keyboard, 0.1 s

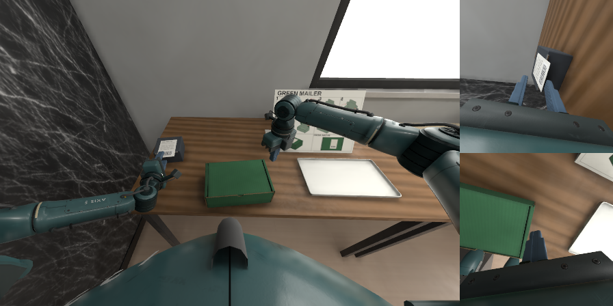R 166 427 401, 0 100 0, 85 1 53, 0. L -275 458 425, -13 21 97, 3 98 -21, 34. Base. Head 0 45. Camera 563, 0 71 71, 100 0 0

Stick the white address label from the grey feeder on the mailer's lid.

R> z4 L> a2 f6 w8 x8
